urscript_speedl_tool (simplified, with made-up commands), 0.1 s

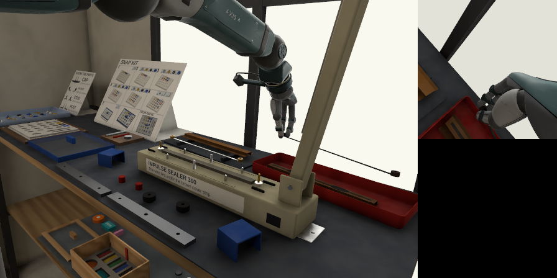R 205 204 775, 7 100 -6, 62 0 79, 4, tips 16 37 124, 25 57 126, 6 56 125. Base. Camera 310, 1 28 96, 100 -3 0

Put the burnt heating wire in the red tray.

speedl(in_tool([0.000, 0.000, 0.000, 0.00, 0.00, 0.00]), a=5)
rq_move(255)
set_thumb([0.000, 0.000, 0.000])
set_index([0.000, 0.000, 0.000])
set_middle([0.000, 0.000, 0.000])
set_base([0.000, 0.000, 0.00])
